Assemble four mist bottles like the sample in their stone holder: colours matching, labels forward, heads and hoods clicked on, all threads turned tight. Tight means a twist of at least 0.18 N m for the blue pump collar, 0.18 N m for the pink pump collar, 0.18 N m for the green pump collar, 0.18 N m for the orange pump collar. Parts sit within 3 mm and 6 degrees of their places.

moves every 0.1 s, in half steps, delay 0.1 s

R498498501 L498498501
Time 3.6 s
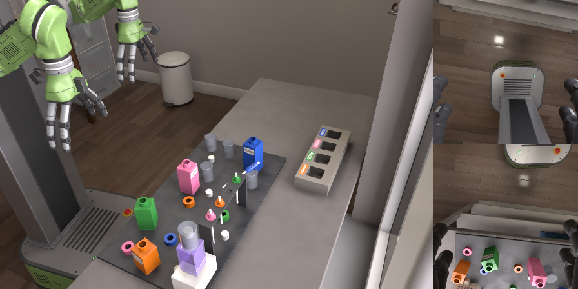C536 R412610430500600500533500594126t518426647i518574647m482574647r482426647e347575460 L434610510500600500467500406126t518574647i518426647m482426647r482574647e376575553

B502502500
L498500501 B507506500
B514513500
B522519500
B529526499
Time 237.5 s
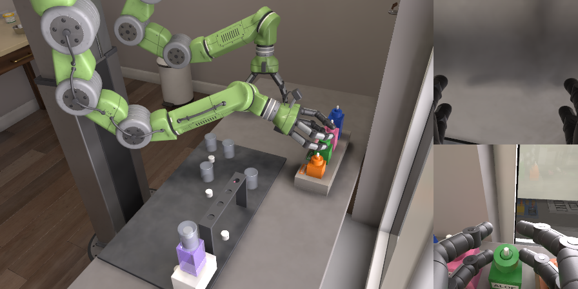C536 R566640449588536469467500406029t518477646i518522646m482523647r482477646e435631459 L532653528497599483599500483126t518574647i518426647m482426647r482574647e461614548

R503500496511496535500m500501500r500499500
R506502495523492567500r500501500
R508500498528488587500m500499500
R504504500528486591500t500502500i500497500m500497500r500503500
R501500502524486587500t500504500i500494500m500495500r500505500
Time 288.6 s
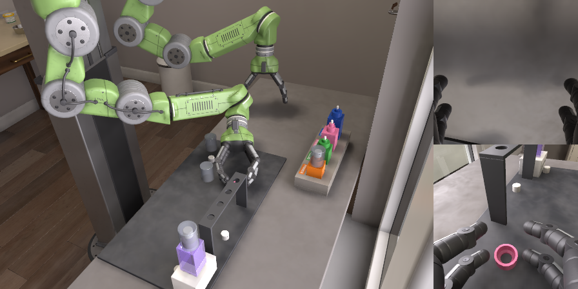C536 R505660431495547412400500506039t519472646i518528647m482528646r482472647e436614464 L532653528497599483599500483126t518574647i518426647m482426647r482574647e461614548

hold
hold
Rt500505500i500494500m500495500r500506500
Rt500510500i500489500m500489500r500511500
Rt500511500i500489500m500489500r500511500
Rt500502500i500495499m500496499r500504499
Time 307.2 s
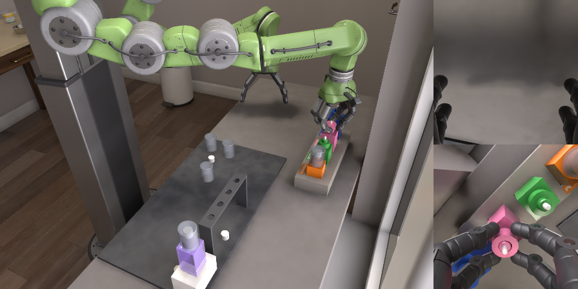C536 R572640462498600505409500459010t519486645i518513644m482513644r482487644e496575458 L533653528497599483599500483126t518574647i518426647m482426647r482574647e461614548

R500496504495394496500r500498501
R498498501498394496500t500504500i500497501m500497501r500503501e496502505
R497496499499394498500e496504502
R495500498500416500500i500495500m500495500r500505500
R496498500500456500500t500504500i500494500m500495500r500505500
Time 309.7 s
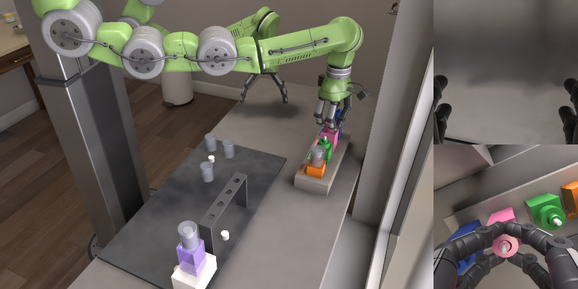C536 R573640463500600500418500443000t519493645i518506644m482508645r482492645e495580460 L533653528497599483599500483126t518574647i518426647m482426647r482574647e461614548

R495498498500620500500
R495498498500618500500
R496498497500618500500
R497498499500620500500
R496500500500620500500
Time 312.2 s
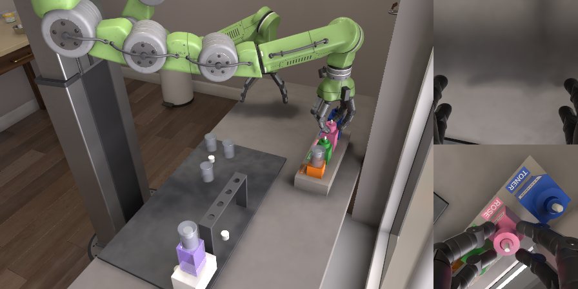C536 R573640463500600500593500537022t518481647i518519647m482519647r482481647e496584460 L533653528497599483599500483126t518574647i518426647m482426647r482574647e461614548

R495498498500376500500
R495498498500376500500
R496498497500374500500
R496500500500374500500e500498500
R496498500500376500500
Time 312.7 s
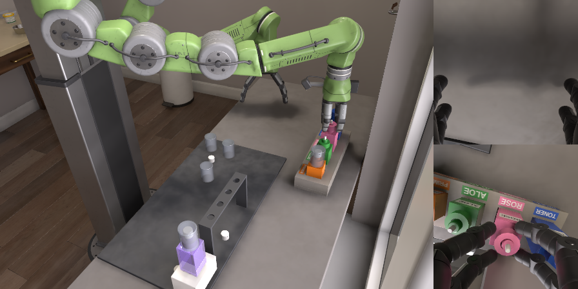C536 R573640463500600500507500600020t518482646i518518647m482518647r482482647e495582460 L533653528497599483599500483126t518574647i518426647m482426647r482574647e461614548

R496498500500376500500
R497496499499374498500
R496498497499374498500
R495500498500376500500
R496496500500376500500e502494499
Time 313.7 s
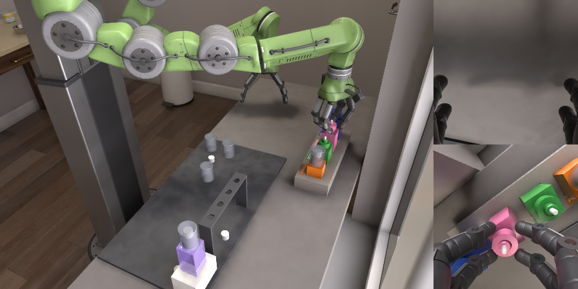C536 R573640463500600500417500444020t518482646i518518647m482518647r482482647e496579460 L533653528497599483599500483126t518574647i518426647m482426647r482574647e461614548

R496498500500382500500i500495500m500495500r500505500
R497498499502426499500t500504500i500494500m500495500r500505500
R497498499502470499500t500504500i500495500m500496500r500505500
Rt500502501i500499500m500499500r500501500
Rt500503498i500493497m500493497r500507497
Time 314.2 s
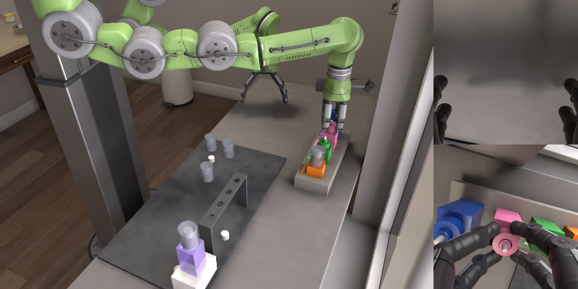C536 R573640463500600500481500402008t518488646i518512647m482512647r482488647e495577460 L533653528497599483599500483126t518574647i518426647m482426647r482574647e461614548

R495498498500508500500t500506497i500489495m500489495r500511495
R495498498500546500500t500507496i500487494m500487494r500513494
R497498499500588500500
R497498499500610500500t500507497i500489495m500489495r500512495
R496498500499616498500t500508497i500488495m500487495r500513495
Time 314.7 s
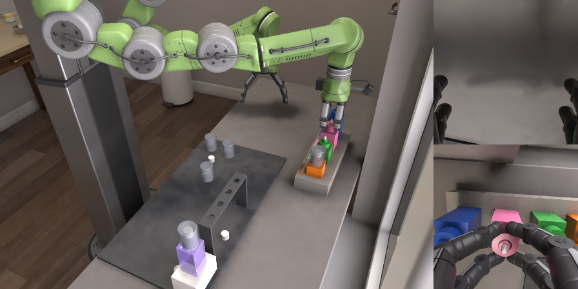C536 R573641463500600500452500412001t519490645i518507645m482508645r482491645e495578460 L533653528497599483599500483126t518574647i518426647m482426647r482574647e461614548

R495498498499616498500t500510496i500486493m500486493r500515493
R495498498500616500500m500486493
R497498499500614500500i500486493m500485493r500516493
R497498499500614500500
R496498500500614500500
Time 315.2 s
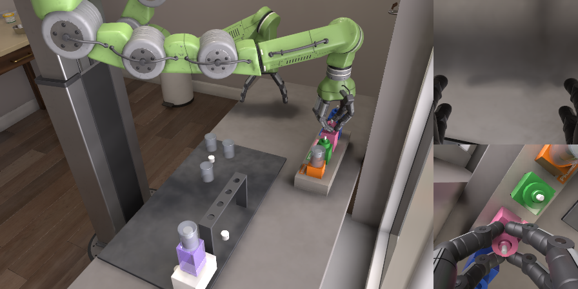C536 R573641463500600500400500496000t519491645i518507645m482507645r482492645e495582460 L533653528497599483599500483126t518574647i518426647m482426647r482574647e461614548

R496496497500616500500
R496498497500616500500
R495498498500616500500
R495498498500616500500
R496498500500614500500
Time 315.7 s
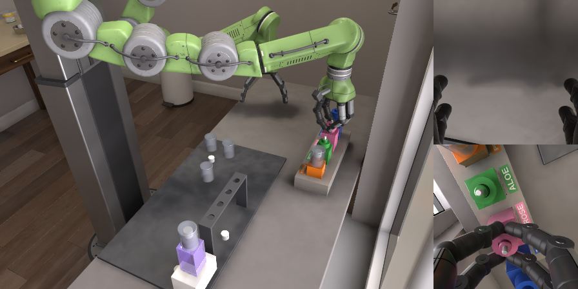C536 R573641463500600500445500584000t519491645i518507645m482507645r482492645e495583460 L533653528497599483599500483126t518574647i518426647m482426647r482574647e461614548

R496498500500614500500
R496498500500614500500
R495498498500616500500
R495498498500616500500
R495498498500616500500
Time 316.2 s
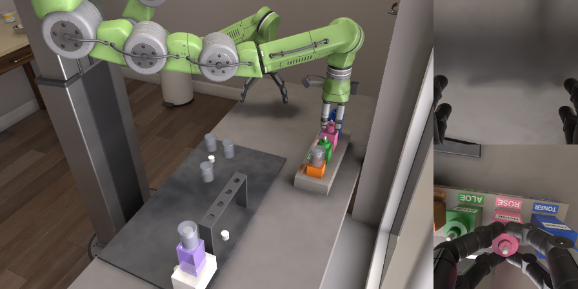C536 R573641463500600500543500590000t519491645i518507645m482507645r482492645e496584460 L533653528497599483599500483126t518574647i518426647m482426647r482574647e461614548

R497498499500614500500
R497498499499614498500
R495498498499614498500t499507497i500489495m500489495r500512494
R495498498501616497500t500502499i500496498m500496498r500504498
R495498498502608499500t500499500i500501500m500501500r500499500
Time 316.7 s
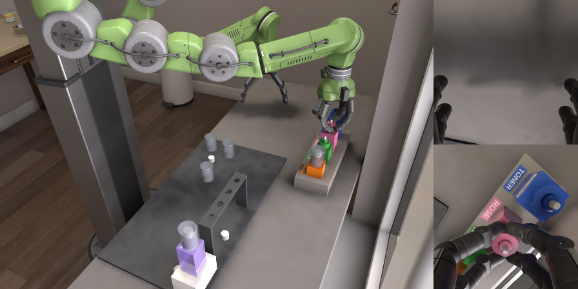C536 R573641463500600500600500510000t519491645i518507645m482507645r482492646e496584460 L533653528497599483599500483126t518574647i518426647m482426647r482574647e461614548

R496498500500568500500t500499500i500501500m500501500r500499500
R497498499500518500500t500499500i500501500m500501500r500499500
R497498499500456500500t500498500i500502500m500501500r500498500
R495498498500406500500t500494500i500506500m500506500r500494500
R496496500500380500500t499492500i500508500m500508500r500492500
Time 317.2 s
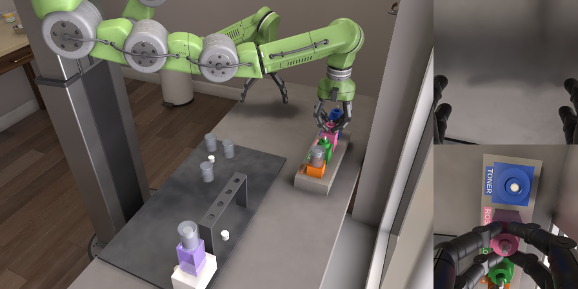C536 R573641463500600500596500472005t519489645i518510646m482510645r482489646e496584460 L533653528497599483599500483126t518574647i518426647m482426647r482574647e461614548

R496498500500376500500t499492501i500508500m500509501
R497498499500376500500t500498501i500504501m500505501
R495500498500374500500m500502501r500499501
R495498498500374500500
R495498498500376500500t500501500m500499500
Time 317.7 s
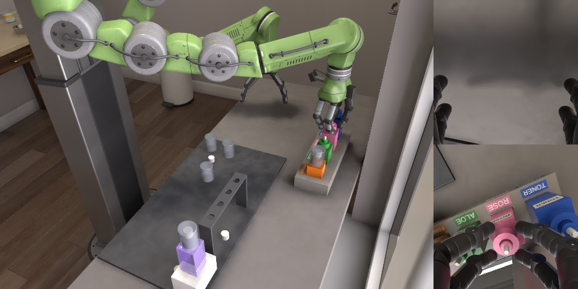C536 R573641463500600500569500572021t519481646i518519646m482519646r482481646e495584460 L533653528497599483599500483126t518574647i518426647m482426647r482574647e461614548

R497496499500376500500
R497498499500374500500
R496498500500374500500
R495498498500376500500
R495498498500376500500
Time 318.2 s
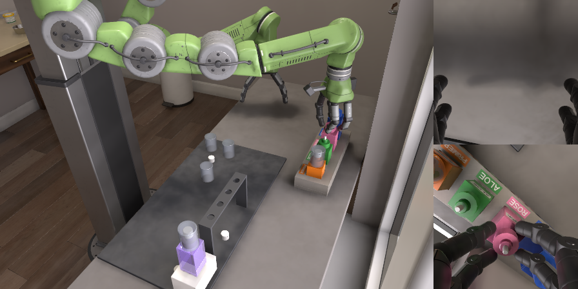C536 R573641463500600500465500594020t519482646i518518647m482518646r482482647e495583460 L533653528497599483599500483126t518574647i518426647m482426647r482574647e461614548

R496498497500374500500
R497498499500374500500
R497498499500376500500
R496498500500376500500
R496498500500374500500
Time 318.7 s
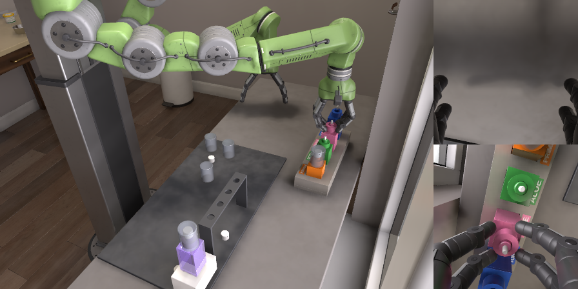C536 R573641463500600500401500510020t519482646i518518647m482518646r482482647e496579460 L533653528497599483599500483126t518574647i518426647m482426647r482574647e461614548

R496498500500376500500
R497498499501376497500t500502500i500497500m500498500r500504500
R497498499502376499500t500504500i500495500m500495500r500506500
R495498498500382500500t500504500i500495500
R495496498500424500500t500504500i500495500m500495500r500506499
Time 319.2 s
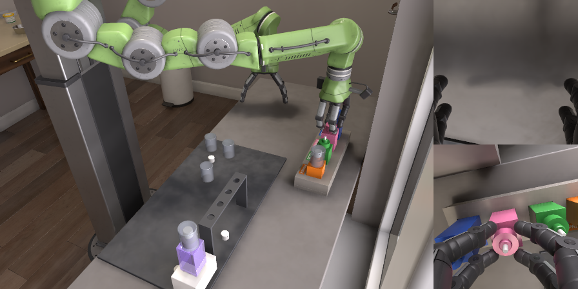C536 R573641463500600500447500415016t519484646i518516647m482516646r482484647e495575460 L533653528497599483599500483126t518574647i518426647m482426647r482574647e461614548

R496498500500470500500t500504500i500495500m500495500
R497498499t500502500i500496499m500496499r500505499
Rt500506498i500490496m500490496r500511496
Rt500510495i500484492m500485492r500517492
R495498498500522500500t500511495i500483492m500485493r500517492e497516499
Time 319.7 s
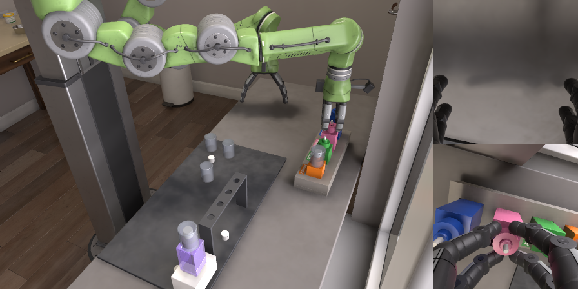C536 R573641463500600500479500402006t519489646i518511646m482510646r482490646e496573460 L533653528497599483599500483126t518574647i518426647m482426647r482574647e461614548

R495498498499568498500i500485493r500516492
R495498498500606500500t499508496
R497496499500622500500t499509496i500485493m500486494r500516492
R497498499500624500500
R495500498499624498500
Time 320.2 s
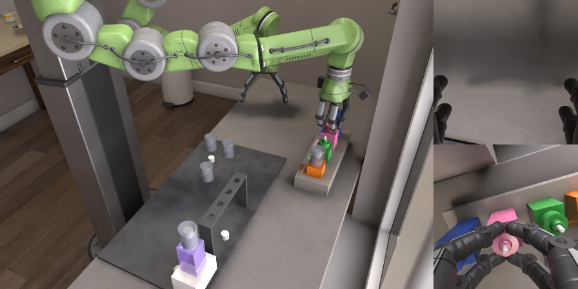C536 R573641463500600500425500434000t519492645i518508645m482507645r482493645e496578460 L533653528497599483599500483126t518574647i518426647m482426647r482574647e461615548

R495498498499624498500
R495498498500624500500
R497498499500624500500
R497498499500624500500
R495498498500624500500
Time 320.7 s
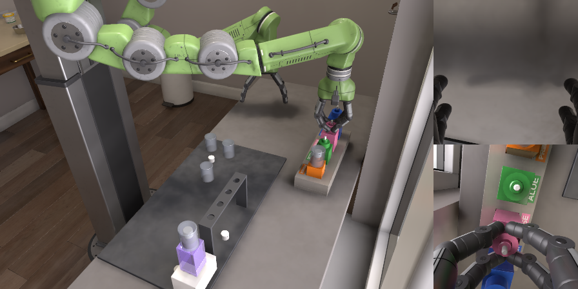C536 R573641463500600500408500538000t519492645i518507645m482507645r482493645e495582460 L533653528497599483599500483126t518574647i518426647m482426647r482574647e461615548

R495498498500624500500
R495500498500624500500
R496500500500624500500
R496498500500624500500
R497496499500624500500
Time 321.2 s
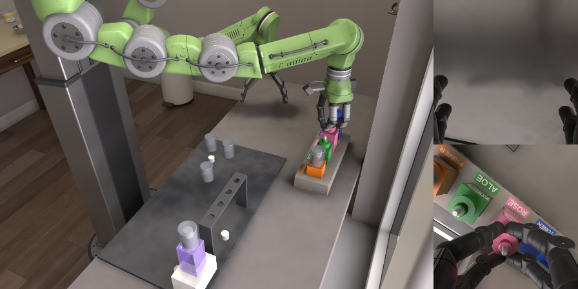C536 R573641463500600500493500600000t519492645i518507645m482507645r482493645e496584460 L533653528497599483599500483126t518574647i518426647m482426647r482574647e461615548

R496498497500624500500
R495498498500624500500
R495498498499624498500
R496498500499624498500
R496498500500624500500t500505498i500492497m500492497r500509497
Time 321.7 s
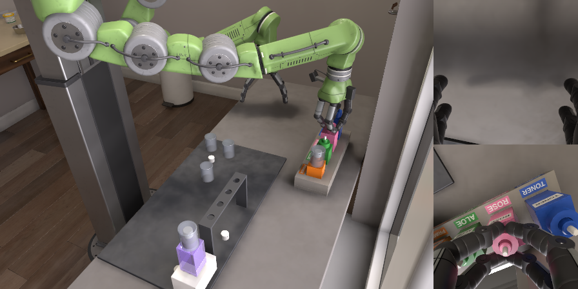C536 R573641463500600500586500551000t519492645i518508645m482507645r482493645e496585460 L533653528497599483599500483126t518574647i518426647m482426647r482574647e461615548

R496498497502624499500t500501500i500499500m500499500r500501500
R496498497502602499500t500499500i500501500m500501500r500499500
R495498498500554500500t500499499i500501499m500501499r500499499
R496498500500494500500t500498499i500501499m500501499r500499499
R496498500500434500500t500498500i500502500m500502500r500498500
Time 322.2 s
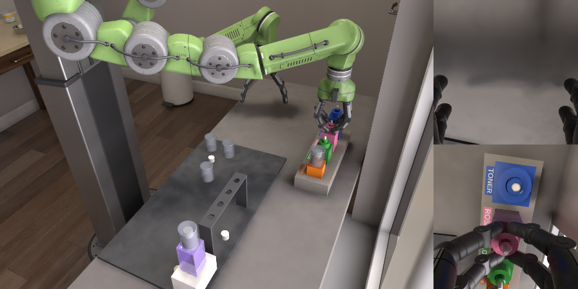C536 R573641463500600500594500465004t519490646i518510646m482509645r482491646e496585460 L533653528497599483599500483126t518574647i518426647m482426647r482574647e461615548

R496498500500394500500t499493501i500507501m500507501r500493500
R496498500500376500500t499492502i500508501m500509502r500491501
R495498498500374500500t499492502i500508501m500510502
R496496497500374500500t500498501i500503501m500504501r500497501
R496498497500376500500
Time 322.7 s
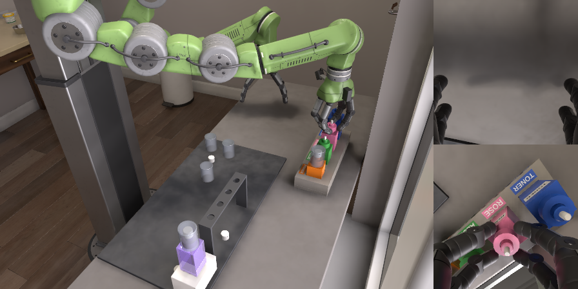C536 R573641463500600500588500548020t518481647i518518646m482517646r482482646e496585460 L533653528497599483599500483126t518574647i518426647m482426647r482574647e461615548

R496498500500376500500i500499500m500499500
R496498500500374500500
R496498500500374500500
R495498498500376500500
R495498498500376500500
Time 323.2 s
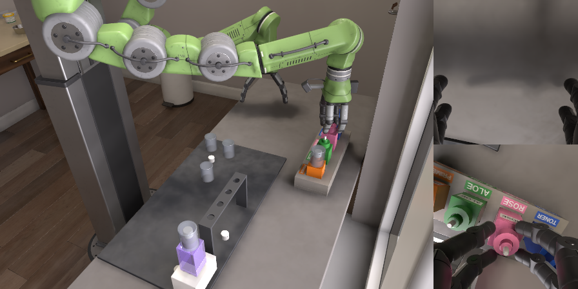C536 R573641463500600500495500600021t519482647i518519647m482518647r482482647e495584460 L533653528497599483599500483126t518574647i518426647m482426647r482574647e461615548

R497498499500376500500
R497498499500374500500
R497498499500374500500
R495498498500374500500
R495498498500376500500
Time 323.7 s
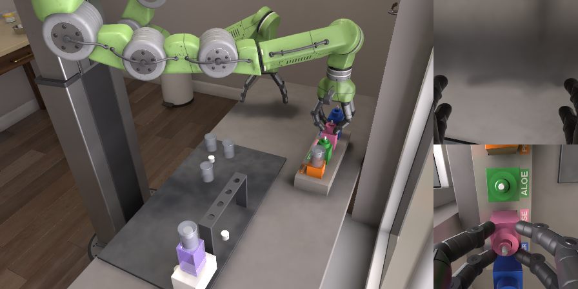C536 R573641463500600500408500539021t519482647i518518647m482518647r482482647e495581460 L533653528497599483599500483126t518574647i518426647m482426647r482574647e461615548

R496498500500376500500
R497498499500376500500
R497498499500376500500
R496498497500374500500
R496496500502374499500
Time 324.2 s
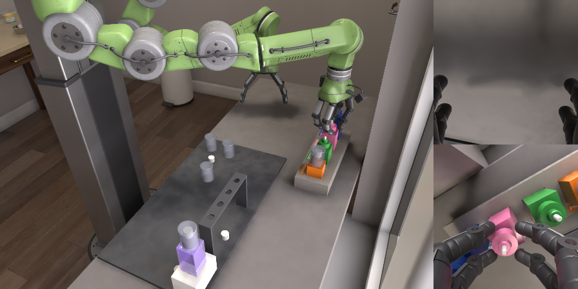C536 R573641463499600500424499435021t519482647i518518647m482518647r482482647e496576460 L533653528497599483599500483126t518574647i518426647m482426647r482574647e461615548

R496498500502376499500t500506500i500495500m500495500r500506500
R496498500500376500500
R496498497500398500500t500506500i500495500m500495500r500506500
R496498497500444500500t500505500i500494500m500495500r500505500
Rt500504498i500495498m500495498r500506498
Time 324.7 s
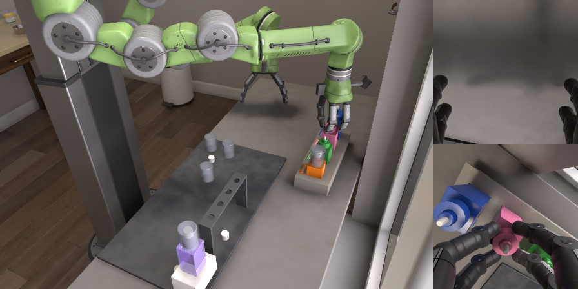C536 R573641463500600500520500402010t519487647i518514647m482514647r482487647e496570460 L533653528497599483599500483126t518574647i518426647m482426647r482574647e461615548

R496498500t500507496i500489495m500489495r500511495
Rt500509496i500488494m500487494r500513494
R496498500502506499500t500509496i500488494m500487494r500513493
R497498499500542500500i500488495r500513494
R496498497500586500500t499509496i500487494m500486494r500514493
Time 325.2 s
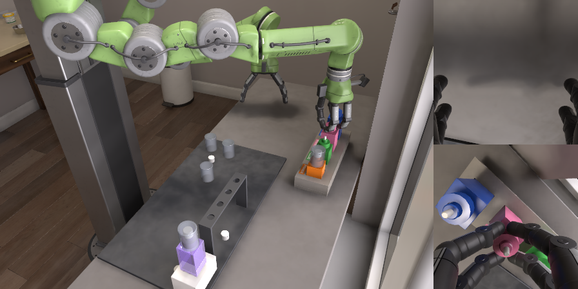C536 R573641463500600500526500403000t519492645i518509645m482509645r482492645e496570460 L533653528497599483599500483126t518574647i518426647m482426647r482574647e461615548

R495498498499612498500i500486494r500515494
R495498498499618498500t499510496m500485494
R496498500500618500500
R497498499500618500500m500485493r500515493
R495498498500618500500t500508496i500488495m500487494r500513494
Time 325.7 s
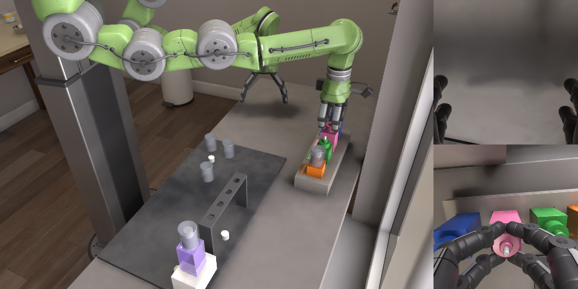C536 R573641463500600500440500420000t519493645i518508645m482508645r482493645e495576460 L533653528497599483599500483126t518574647i518426647m482426647r482574647e461615548

R495498498500618500500t500507497i500489496m500489495r500511495
R495500498500618500500t500506497i500491496m500490496r500510496
R497500499500618500500t499505497i500492496m500491496r500508496
R496500500500618500500t499504498i500493497m500493497r500507497
R496498497499618498500i500494497
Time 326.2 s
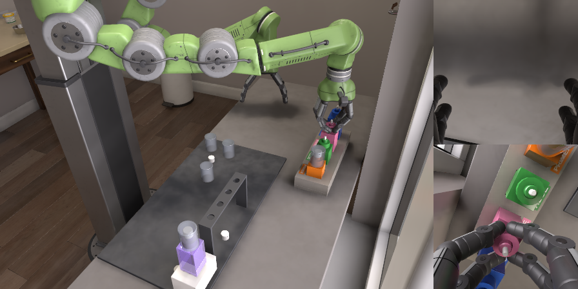C536 R573642463500600501401500513000t519492646i518508645m482508645r482492646e495581460 L533653528497599483599500483126t518574647i518426647m482426647r482574647e461615548

R495498498500618500500t500506497i500492496m500491496r500510495
R495498498500618500500t500507497i500491496m500489495r500511495e504510500 Le502498499
R496498497500618500500t500508497i500490496
R496498500500618500500i500488495m500488495r500512495
R496496500500618500500
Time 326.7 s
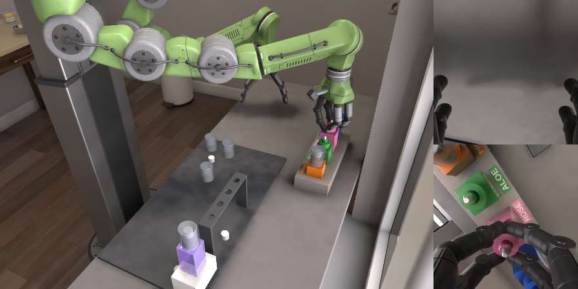C536 R573642463500600500463500593000t519493645i518508645m482509645r482492645e495585460 L532653528497598483599500483126t518574647i518426647m482426647r482574647e461615548

R496498500500618500500t499507497i500490495m500489495r500511495
R497498499500618500500t499506497i500492496m500491496r500510495
R495498498500618500500t499505498i500493497m500492497r500508497
R495498498500618500500t499504498i500494498m500493498
R495498498502618499500i500495498m500494498r500506498
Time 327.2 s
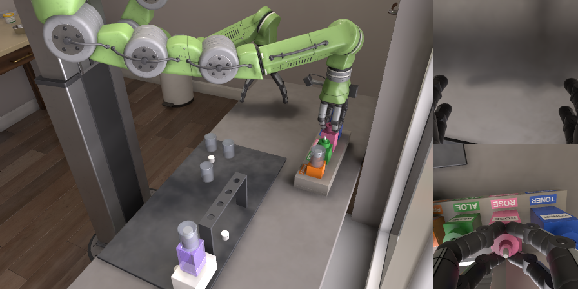C536 R573642463500600500562500578000t519493646i518508645m482509645r482492646e496586460 L533653528497599483599500483126t518574647i518426647m482426647r482574647e461614548

R497498499502618499500t500502499i500498499m500497499r500503499
R496498497500614500500t501500500i500500499m500499500r500500499
R496498497500576500500t500500499i500501500m500500499r500498500
R495498498500526500500t500499499i500503500m500500499r500496500
R495496498500468500500t500498500i500505501m500501499r500495501
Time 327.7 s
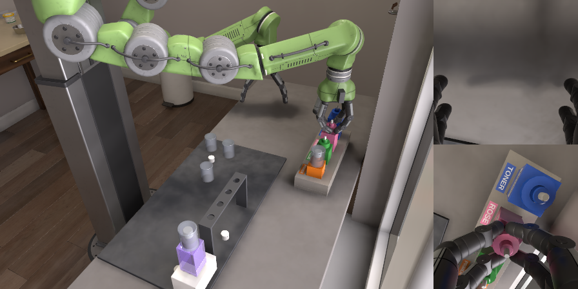C536 R573642463500600500600500496000t519491646i518507645m482511647r482493645e496586460 L533653528497599483599500483126t518574647i518426647m482426647r482574647e461614548

R495496498500426500500t500494500i500509501m500504499r500491501
R495496498499426498500t499491501i500512502m500507501r500488502
R496498500500446500500i500512502m500508501r500489502
R497498499500462500500t499497501i500506501m500504501r500495501
R497498499500464500500i500500501m500501500r500499500
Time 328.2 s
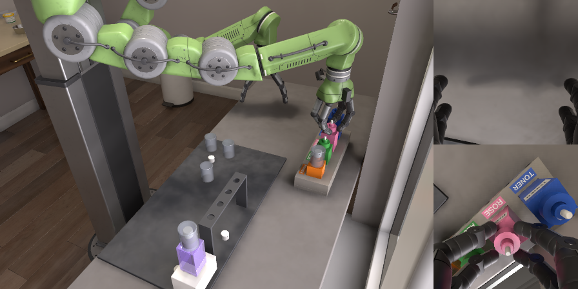C536 R573642463500600500592500539020t519482646i518519646m482517646r482482647e496586460 L532653528497599483599500483126t518574647i518426647m482426647r482574647e461614548

R496498500500466500500i500497500m500499500r500501500
R496498500500462500500
R495498498502440499500r500501500
R495498498500412500500
R495498498500398500500
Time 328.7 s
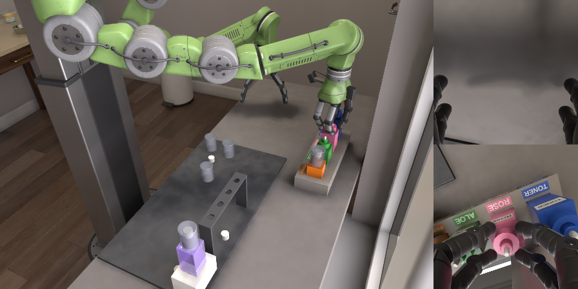C536 R573642463500600500570500571020t518482647i518518647m482518646r482481647e496586460 L533653528497599483599500483126t518574647i518426647m482426647r482574647e461614548

R497498499500392500500t500503500i500497500m500498500r500503500
R497500499500392500500t500506500i500495500m500496500r500506500
R497498499500398500500i500495500m500496500
R496498500500432500500t500506500i500494500m500496500r500506500
R496498500500472500500m500495500
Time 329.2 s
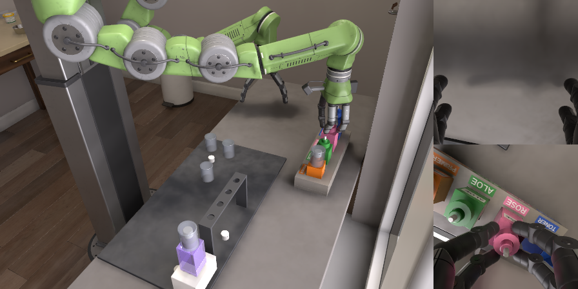C536 R573642463500600500485500599011t518487647i518514647m482515646r482486647e496584460 L533653528497599483599500483126t518574647i518426647m482426647r482574647e461614548

R495498498500494500500r500503500
Rt500504498i500494497m500494498r500507497
Rt500508496i500488494m500489495r500513494
R496498500500502500500t500507496i500490495m500491496r500511495
R496498500500514500500t500507497i500490496m500491496r500510495
